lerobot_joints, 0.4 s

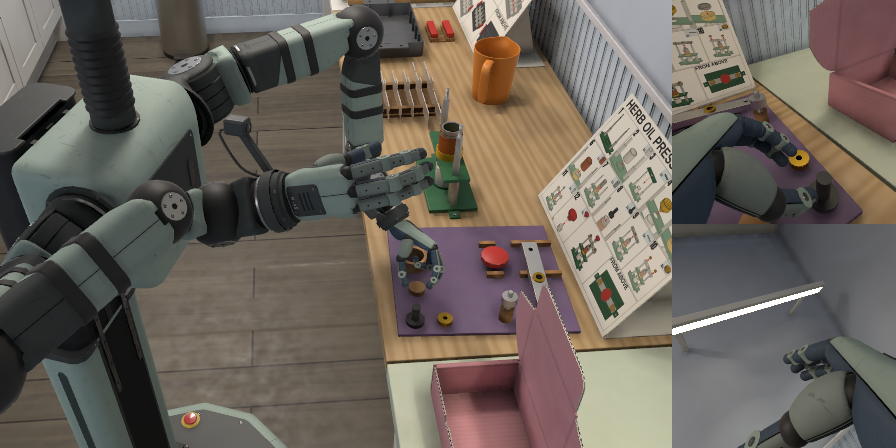R joints 143 61 73 141 36 62 31, 474 -135 604, 70 70 11, 61 -67 42, 81, tips 13 -10 103, 18 89 104, 3 90 105, -11 90 102. L joints 109 39 -2 113 -43 22 -27, 468 206 81, 11 -66 -74, -99 -17 0, 32, tips 13 -17 105, 20 -62 105, 5 -62 105, -8 -34 55. Torso joints 785. Base. Camera 584 -730 1032, -21 73 -65, 96 27 -1
{"right_j1.pos": 143.2, "right_j2.pos": 60.6, "right_j3.pos": 72.6, "right_j4.pos": 140.5, "right_j5.pos": 36.2, "right_j6.pos": 62.2, "right_j7.pos": 30.9, "right_grip.pos": 100, "right_thumb_x.pos": 12.5, "right_thumb_y.pos": -10.3, "right_thumb_z.pos": 103.3, "right_index_x.pos": 17.8, "right_index_y.pos": 89.0, "right_index_z.pos": 104.3, "right_middle_x.pos": 3.3, "right_middle_y.pos": 89.6, "right_middle_z.pos": 105.3, "right_ring_x.pos": -10.6, "right_ring_y.pos": 89.9, "right_ring_z.pos": 102.2, "left_j1.pos": 109.5, "left_j2.pos": 38.6, "left_j3.pos": -1.7, "left_j4.pos": 113.2, "left_j5.pos": -43.2, "left_j6.pos": 22.4, "left_j7.pos": -26.5, "left_grip.pos": 40, "left_thumb_x.pos": 12.9, "left_thumb_y.pos": -17.1, "left_thumb_z.pos": 104.7, "left_index_x.pos": 19.7, "left_index_y.pos": -61.6, "left_index_z.pos": 105.2, "left_middle_x.pos": 5.3, "left_middle_y.pos": -61.8, "left_middle_z.pos": 105.1, "left_ring_x.pos": -8.3, "left_ring_y.pos": -33.8, "left_ring_z.pos": 55.4, "t1.pos": 785.4, "forward.pos": 0.0, "left.pos": 0.0, "turn_left.pos": 0.0}

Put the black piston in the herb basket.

{"right_j1.pos": 143.3, "right_j2.pos": 60.5, "right_j3.pos": 72.6, "right_j4.pos": 140.6, "right_j5.pos": 36.4, "right_j6.pos": 62.2, "right_j7.pos": 31.1, "right_grip.pos": 100, "right_thumb_x.pos": 12.5, "right_thumb_y.pos": -10.3, "right_thumb_z.pos": 103.3, "right_index_x.pos": 17.8, "right_index_y.pos": 89.0, "right_index_z.pos": 104.3, "right_middle_x.pos": 3.3, "right_middle_y.pos": 89.6, "right_middle_z.pos": 105.3, "right_ring_x.pos": -10.6, "right_ring_y.pos": 89.9, "right_ring_z.pos": 102.2, "left_j1.pos": 101.6, "left_j2.pos": 35.0, "left_j3.pos": 4.0, "left_j4.pos": 109.4, "left_j5.pos": -43.2, "left_j6.pos": 26.7, "left_j7.pos": -25.6, "left_grip.pos": 40, "left_thumb_x.pos": 13.0, "left_thumb_y.pos": -16.8, "left_thumb_z.pos": 104.7, "left_index_x.pos": 19.7, "left_index_y.pos": -62.0, "left_index_z.pos": 105.3, "left_middle_x.pos": 5.3, "left_middle_y.pos": -61.9, "left_middle_z.pos": 105.1, "left_ring_x.pos": -8.3, "left_ring_y.pos": -33.8, "left_ring_z.pos": 55.5, "t1.pos": 785.5, "forward.pos": 0.0, "left.pos": 0.1, "turn_left.pos": 0.0}
